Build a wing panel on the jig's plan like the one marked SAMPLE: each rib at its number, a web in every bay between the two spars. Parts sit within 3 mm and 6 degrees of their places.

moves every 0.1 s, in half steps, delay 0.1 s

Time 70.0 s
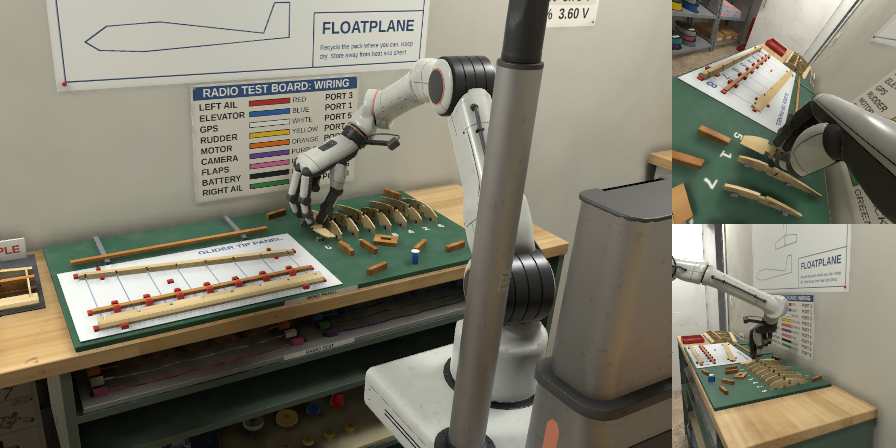C523 R495647617488599491411485458008t521550676i533579677m509581678r486560584l469558576e560554549

R501504498
R501504498
R501504498
R501504498
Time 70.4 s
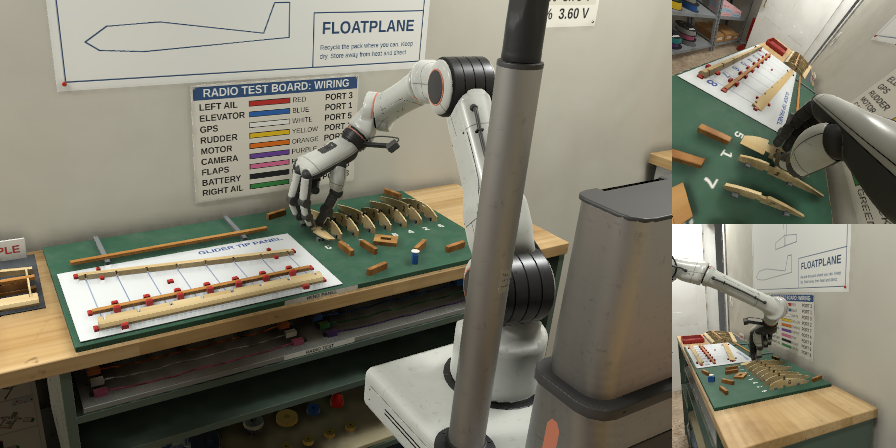C523 R495648617488599491411485458008t521550676i533579677m509581678r486560584l469558576e559555549

hold
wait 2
Rt501505499i500499500m500497499l501499501
Rt501502499i500502500m500499499r500499503l500499502
Rt500499500i500505501m500502500l501496505
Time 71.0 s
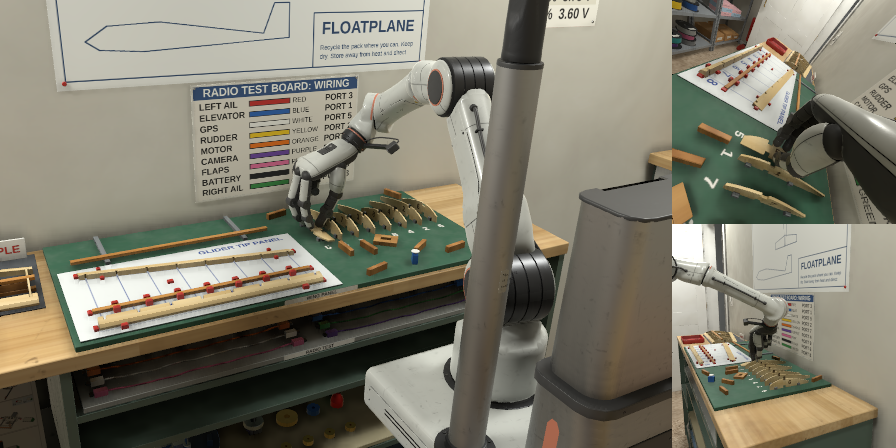C523 R495648617488599491411485458008t521551677i533579678m509582678r486559585l470557577e559555549

Rt500498500i500506500m500503499r500497506l501496505
Rm500503500r500498505l501498504
Rr500498504l501500503
R501498498r500500503
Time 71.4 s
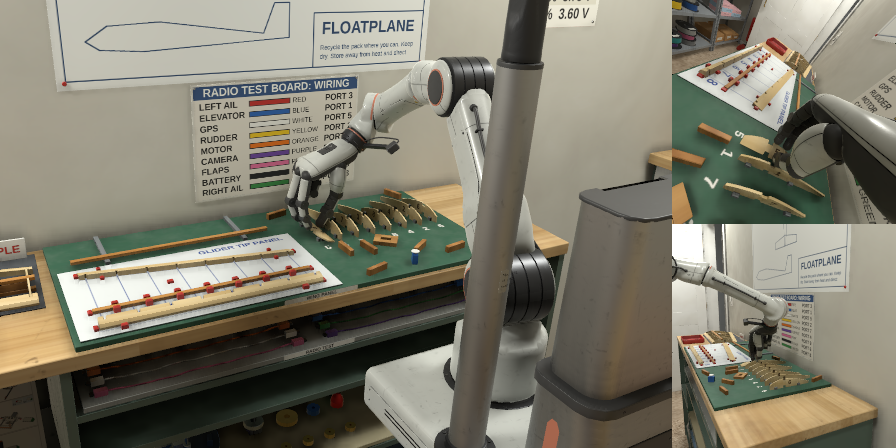C523 R495648617488599491411485458014t521549676i533585678m509585678r486556591l470554583e559555549

R501496498l500501502
R499492497r500501502
R499488497l500501501
R501486498
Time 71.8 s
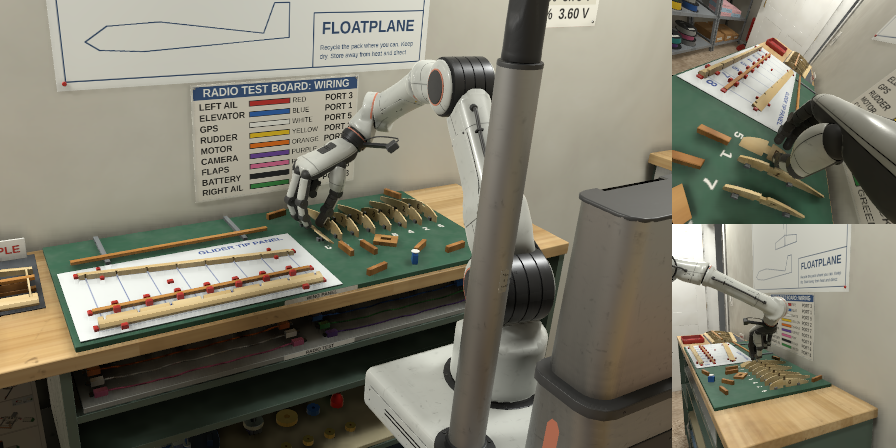C523 R494647617488599491411485458015t521549676i533585678m509585678r486557594l470555584e559554549

R501484498
R502478501501500498500
R506466502
R516466510506496494500
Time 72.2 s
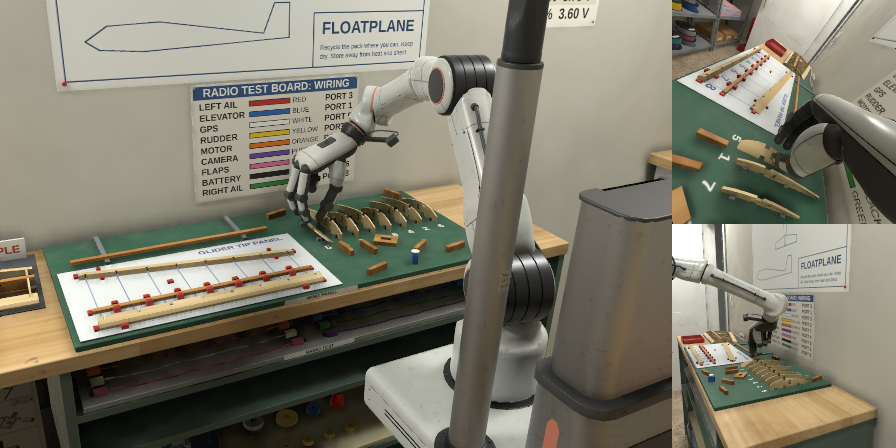C523 R495641617489599492411487457015t521549676i533585678m509585678r486557594l470555584e560553548

R532476524511490487500
R535492527511490487500
R530508523507494492500
R517512511
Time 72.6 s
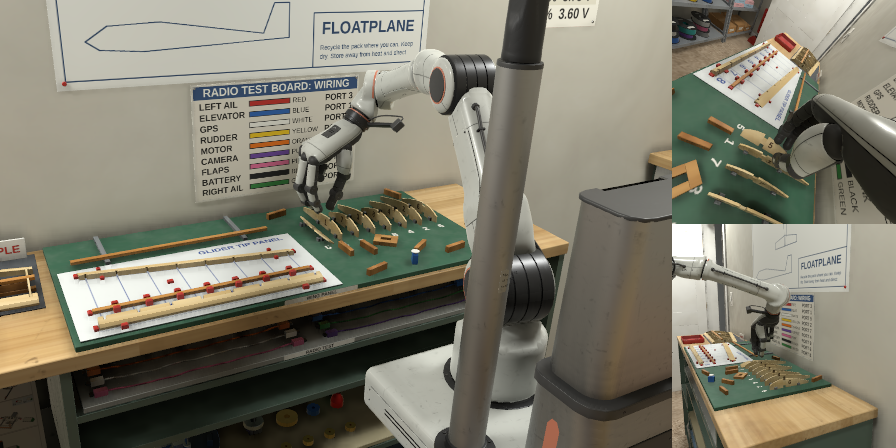C523 R502641623497600498412496452015t521549676i533585678m509585678r486557594l470555584e560554549

R507504505
R502498501
hold
hold
R503512499
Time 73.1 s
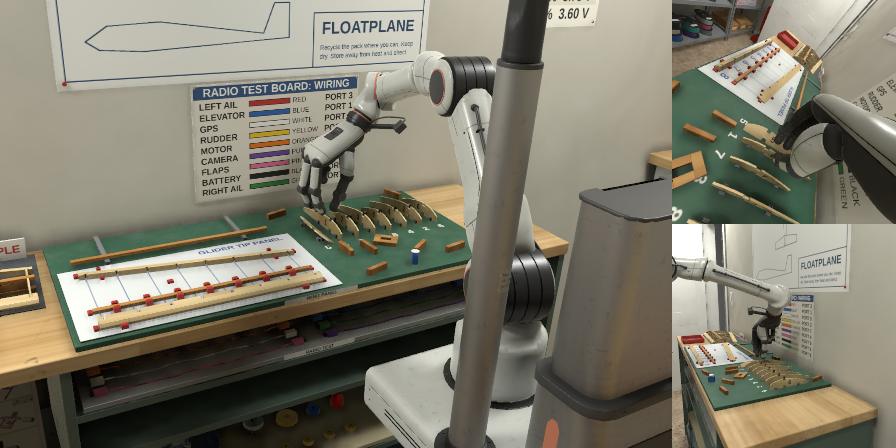C523 R502641623497600498412497452015t521549676i533585678m509585678r486557594l470555584e560555549

R503526497
R503532497
R503528499
R501516498
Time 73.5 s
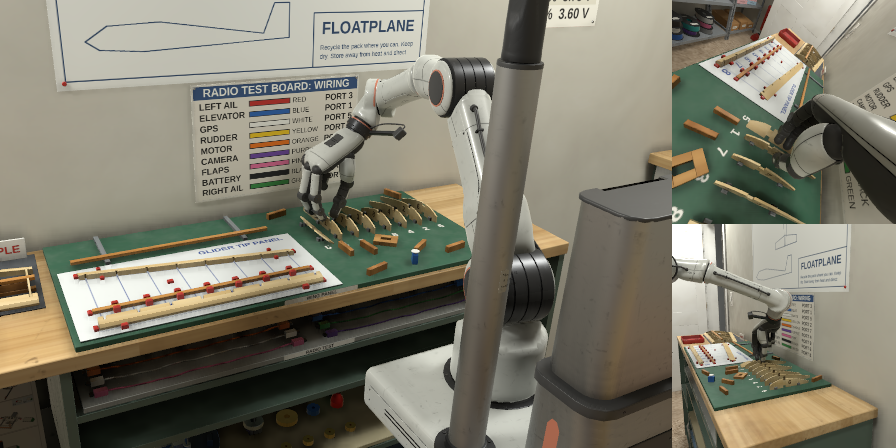C523 R503647623497600498413497452015t521549676i533585678m509585678r486557594l470555584e560556550

R501504498
hold
hold
Rt500505500i500496500m500495500
hold
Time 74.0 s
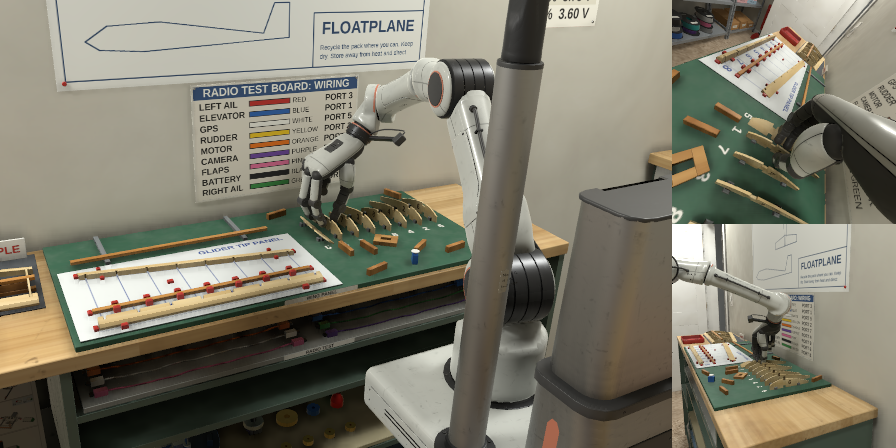C523 R502648623497600498413497452013t521549677i533584678m509584678r486557594l470555584e560556551

Ri500496500m500495500
Rt500504500i500496500m500495500
Rt500504500i500496500m500495500
Rt500504500i500496500m500495500
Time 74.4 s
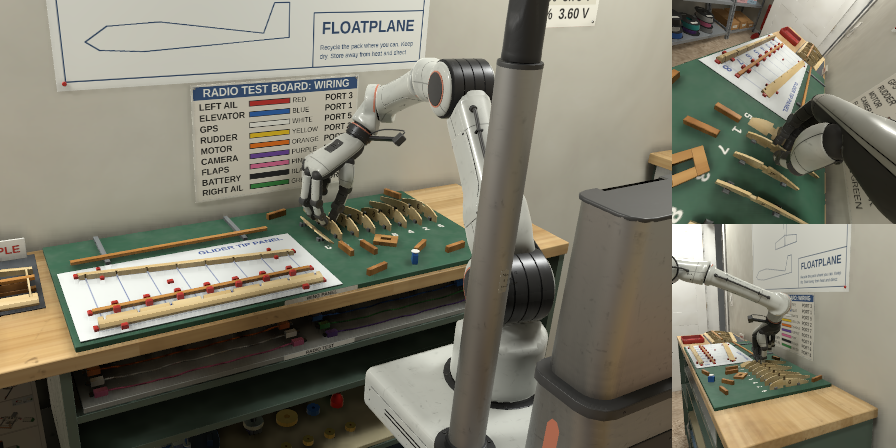C523 R502648623497600498413497452003t521555677i533579678m509578678r486557594l470555584e560556550

Rt500499500i500496500m500499499
Rt500501499i500499500m500498499
Rt501505498m500497498r500500499l500500499
Rt501508498r500500496l501501496
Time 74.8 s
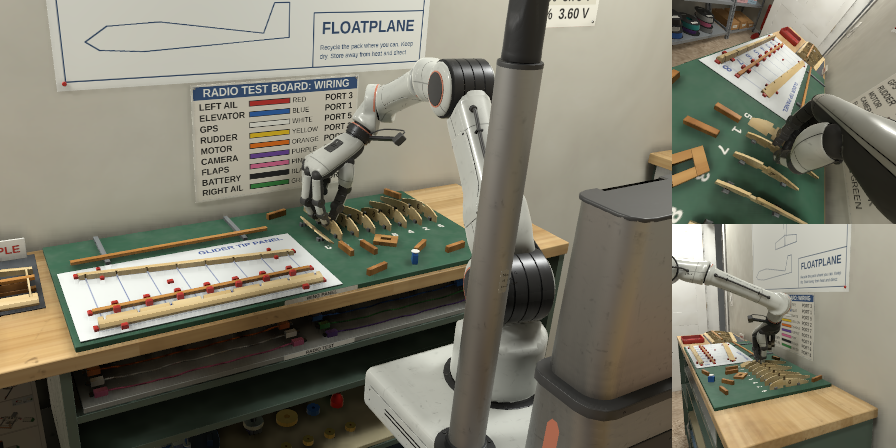C523 R502648623497600498413497452001t521555677i534577678m509576678r486557594l470555584e560556550

R503494499i500499499
R503488499t500506499r500500496l501501496
R500480500t500505499i499498499m499496499r500500496l500501497
R500476500r500500496l500501497
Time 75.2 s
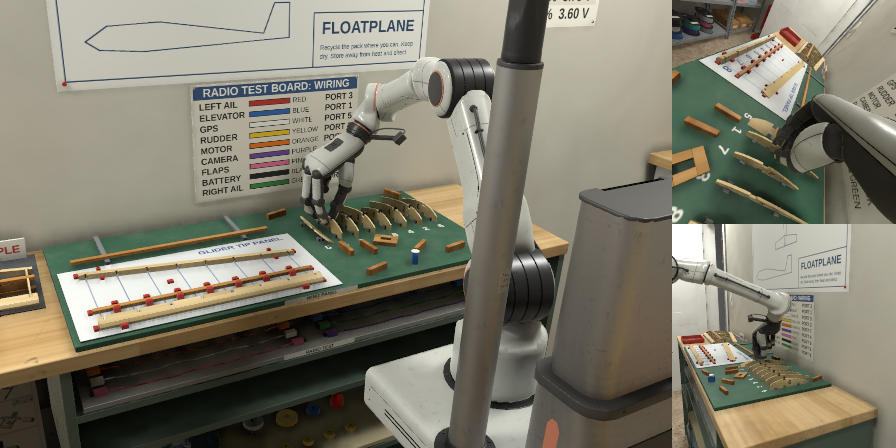C523 R503647623497600498413497452000t521556677i534578678m509577678r486557589l470556580e560555550

R501480498
Rr499501497l500501498
hold
R501498498
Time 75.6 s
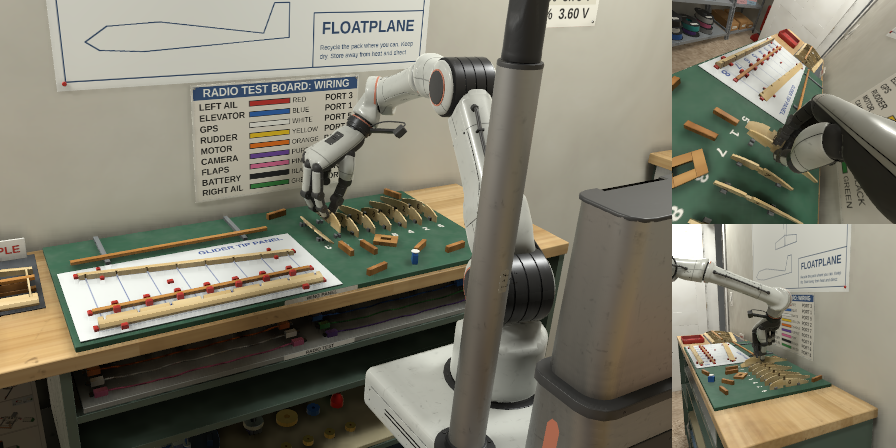C523 R502644623497600498412497452000t521556677i533578678m509576679r486558584l469558576e560555550

hold
Ri500497499r500501499
R501496498
R496478494
R488460485
R466454464
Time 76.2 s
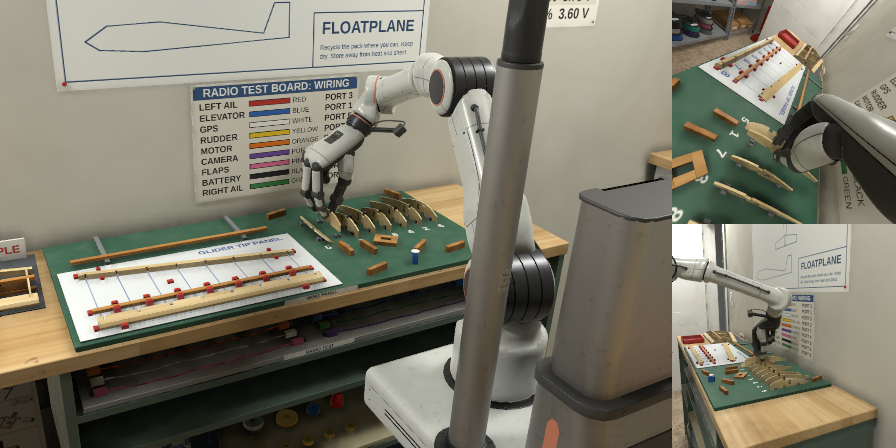C523 R502641623497600498412497452000t521556677i534578678m509576679r486559584l469558576e560554548

R444462442
R430476428
R427486425502498501500
R426494422
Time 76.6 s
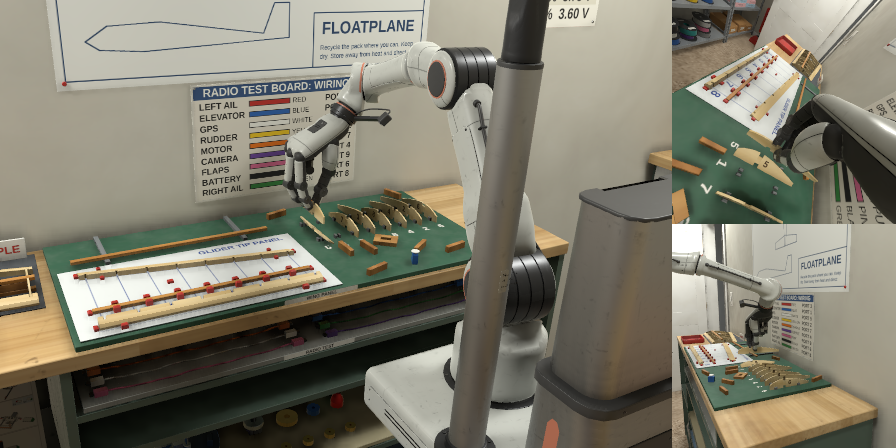C523 R489634610498600499413497452000t521556677i534578678m509576679r486559584l469558576e557548538

R426496422
R424498422499498502500
R424498422
R426498422501498503500
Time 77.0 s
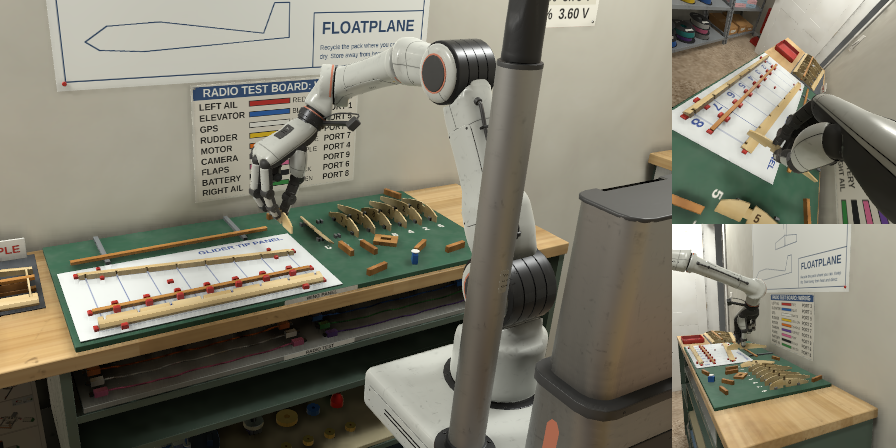C523 R470634591498600499413498450000t521556677i534578678m509576679r486559584l469558576e553545530

R426498422501498503500
R426498422
R426498422499498502500
R426496422501498503500
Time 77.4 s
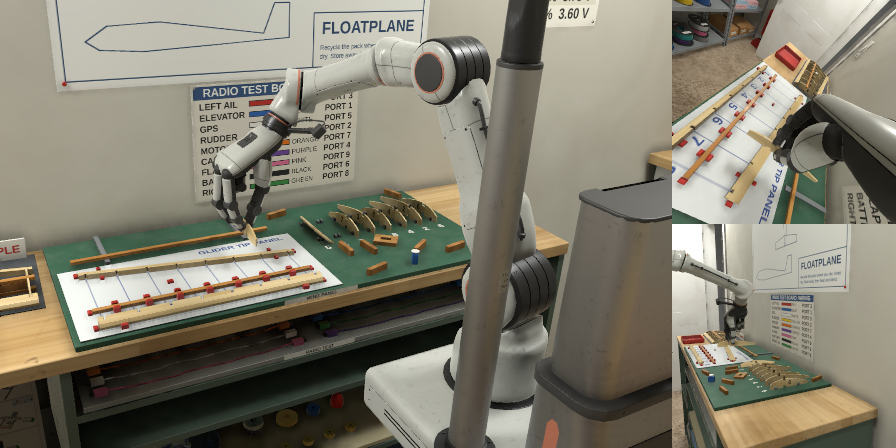C523 R455634577498600500414498449000t521556677i534578678m509576679r486559584l469558576e548543524

R425496424501498503500
R425496424
R425498424501498503500
R424498422
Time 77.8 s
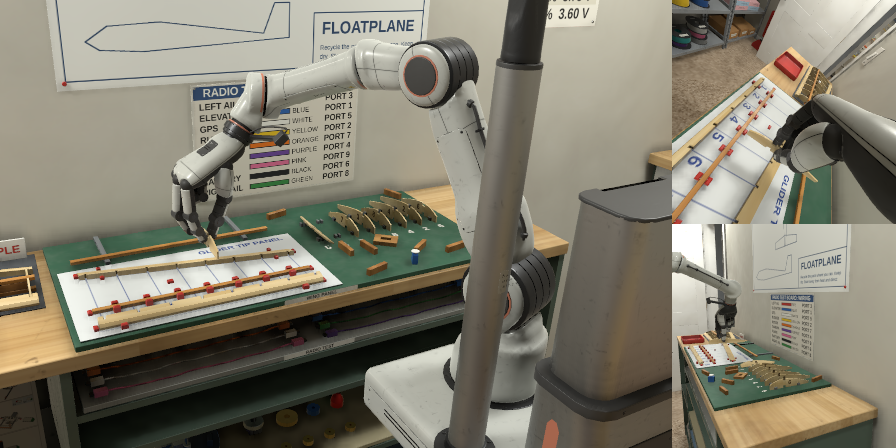C523 R438634560499600500415499448000t521556677i534578678m509576679r486559584l469558576e542544520

R427498425501498504500
R426498422501498504500
R425498424
R425500424501498503500
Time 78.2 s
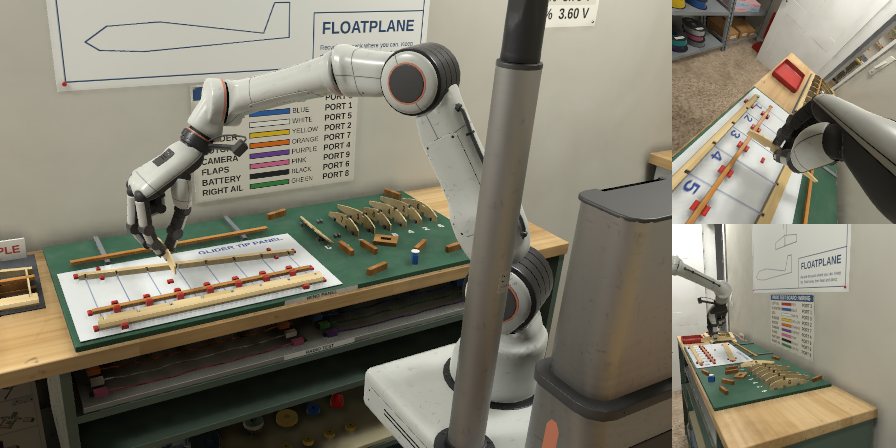C523 R421634543499600501415500447000t521556677i534578678m509576679r486559584l469558576e535547516

R427502425
R430510428
R438518437
R459524460
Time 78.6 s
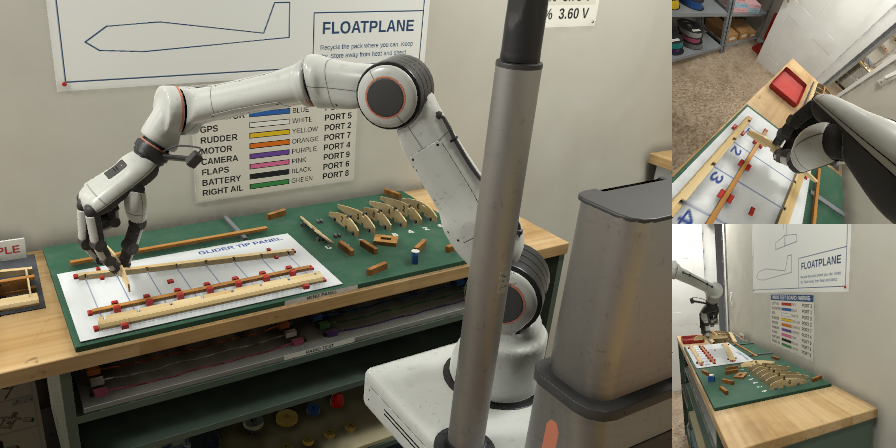C523 R405636527499600502416500446000t521556677i534578678m509576679r486559584l469558576e525552513

R481524481
R496514494
hold
hold
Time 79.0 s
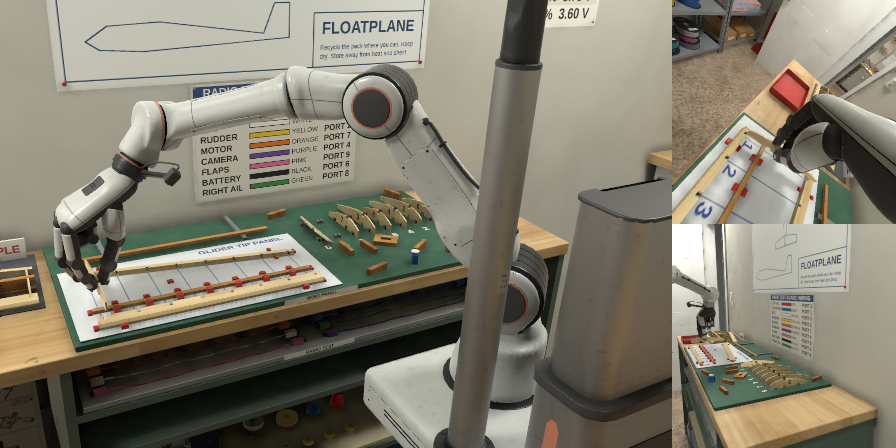C523 R400640523498600502416499446000t521556677i534578678m509576679r486559584l469558576e523554512

R502498501
hold
hold
R503500499499500502500
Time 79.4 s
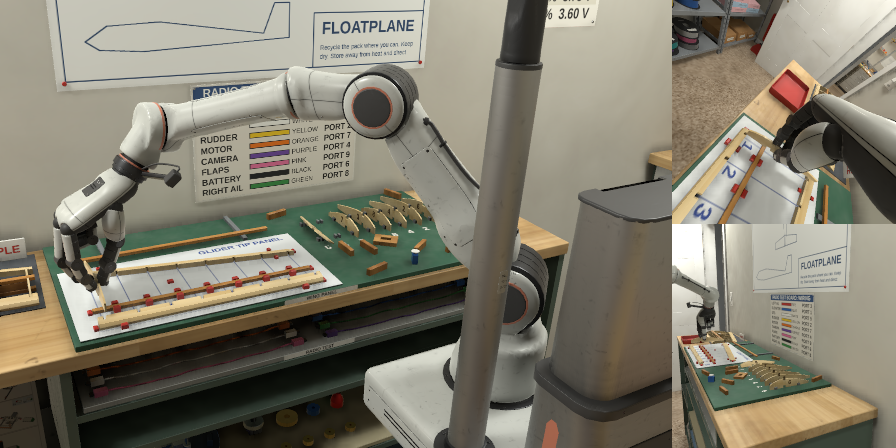C523 R400640523498600501416499446000t521556677i534578678m509576679r486559584l469558576e523554512

R503504497
R502506494499500502500
R502508494499500502500
R503508497
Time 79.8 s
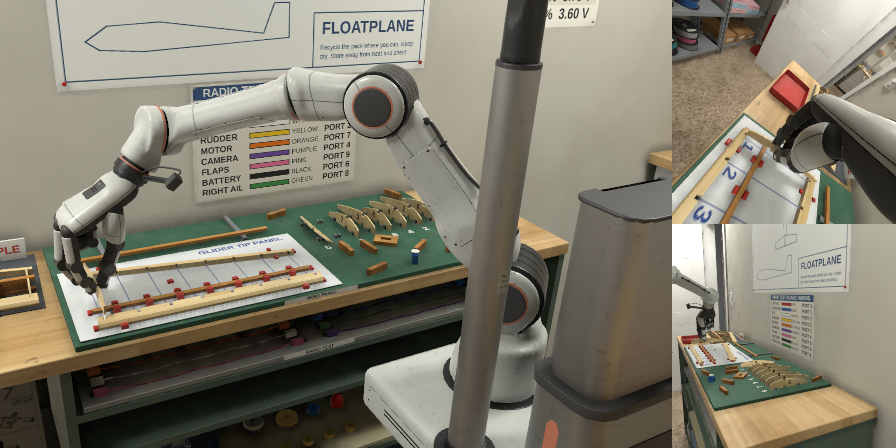C523 R400642522496600501416498446000t521556677i534578678m509576679r486559584l469558576e523554512

R503508499
R503508499
R503508499
R503506499
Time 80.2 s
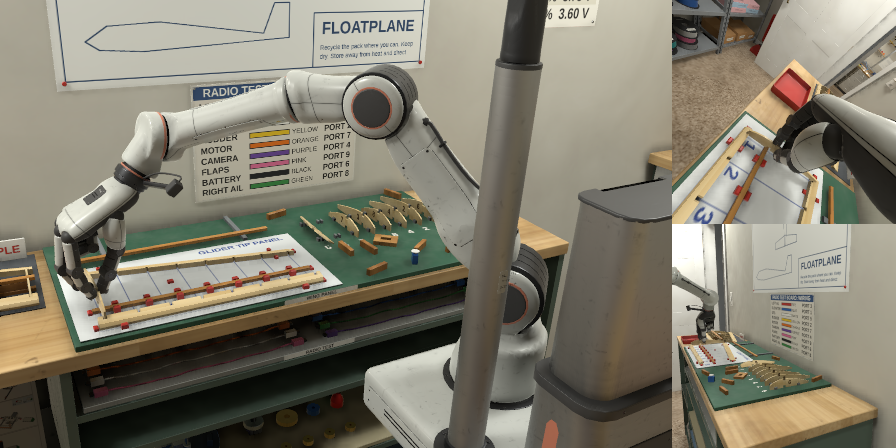C523 R400644522496600501416497446000t521556677i534578678m509576679r486559584l469558576e523554512

R504506499
R504508499
R503508499
R503508499
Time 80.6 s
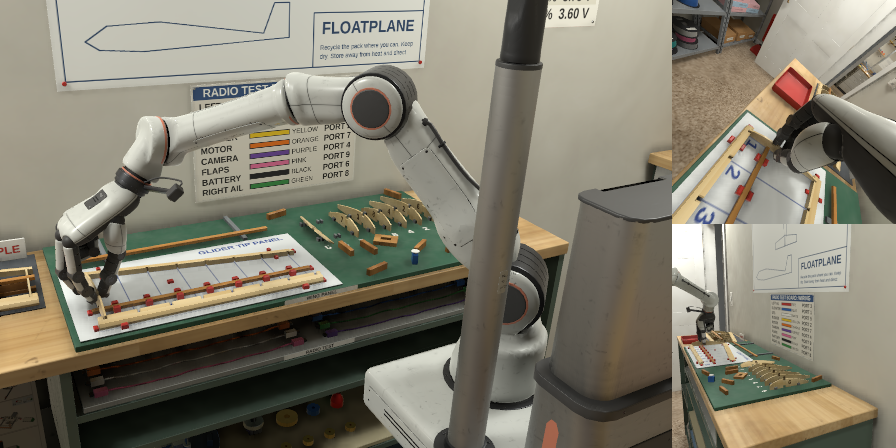C523 R400646522496600501416497446000t521556677i534578678m509576679r486559584l469558576e522554512

hold
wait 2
Rt499504499m500498499
R503496499t500502500i500499500m500499500
R503494499t500499500i500501500m500501500
